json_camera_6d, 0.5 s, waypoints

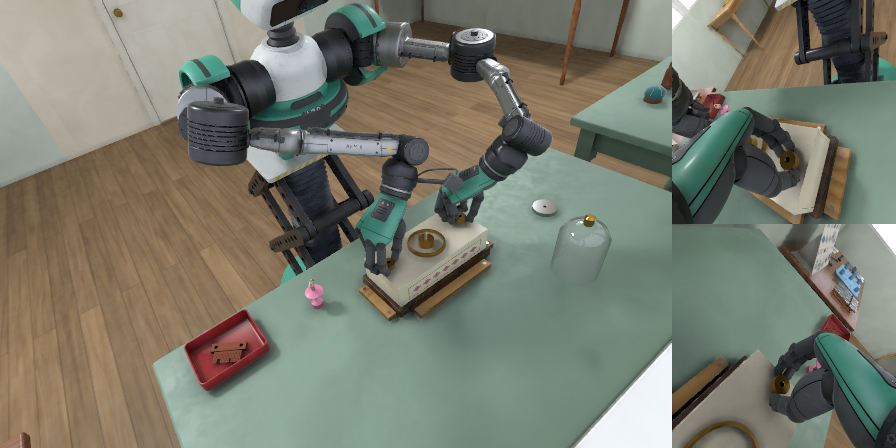R 103 76 792, 15 75 64, -66 57 -50, 24, tips 14 26 125, 24 64 125, 7 65 126, -10 43 56, -22 42 50. L 261 -17 859, 16 75 64, 97 1 -25, 22, tips 15 -25 125, 24 -64 126, 7 -61 125, -10 -42 56, -22 -42 51. Base. Camera 674, -16 -75 -64
{"right": {"position": [0.103, 0.076, 0.792], "rotation": [0.738, 0.346, -0.579, -0.657, 0.565, -0.499], "gripper": 0.024, "thumb": [0.014, 0.026, 0.125], "index": [0.024, 0.064, 0.125], "middle": [0.007, 0.065, 0.126], "ring": [-0.010, 0.043, 0.056], "little": [-0.022, 0.042, 0.050]}, "left": {"position": [0.261, -0.017, 0.859], "rotation": [0.196, -0.663, 0.722, 0.967, 0.010, -0.253], "gripper": 0.022, "thumb": [0.015, -0.025, 0.125], "index": [0.024, -0.064, 0.126], "middle": [0.007, -0.061, 0.125], "ring": [-0.010, -0.042, 0.056], "little": [-0.022, -0.042, 0.051]}, "base": [0.000, 0.000, 0.000]}

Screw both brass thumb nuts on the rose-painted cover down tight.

{"right": {"position": [0.102, 0.075, 0.792], "rotation": [0.955, -0.281, 0.101, 0.256, 0.596, -0.761], "gripper": 0.028, "thumb": [0.015, 0.025, 0.125], "index": [0.023, 0.067, 0.125], "middle": [0.006, 0.068, 0.125], "ring": [-0.010, 0.040, 0.063], "little": [-0.021, 0.039, 0.057]}, "left": {"position": [0.262, -0.017, 0.859], "rotation": [-0.703, -0.366, 0.610, 0.692, -0.552, 0.466], "gripper": 0.027, "thumb": [0.015, -0.025, 0.124], "index": [0.023, -0.068, 0.126], "middle": [0.007, -0.068, 0.125], "ring": [-0.010, -0.039, 0.063], "little": [-0.021, -0.038, 0.058]}, "base": [0.000, 0.000, 0.000]}
